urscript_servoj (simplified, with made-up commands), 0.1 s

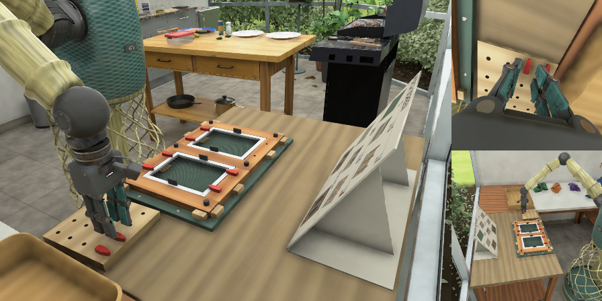R joints 139 50 2 94 -52 -49 4, 691 -613 68, -1 0 -100, 2 -100 0, 28. Torso joints 680. Base. Camera 1161 -937 493, -46 75 -48, 87 49 -5
servoj([2.4342, 0.8640, 0.0274, 1.6321, -0.9154, -0.8569, 0.0644])
rq_move(190)
set_torso([0.680])
set_base([0.000, 0.000, 0.0000])

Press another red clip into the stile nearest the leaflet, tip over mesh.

servoj([2.4335, 0.8617, 0.0267, 1.6323, -0.9169, -0.8566, 0.0641])
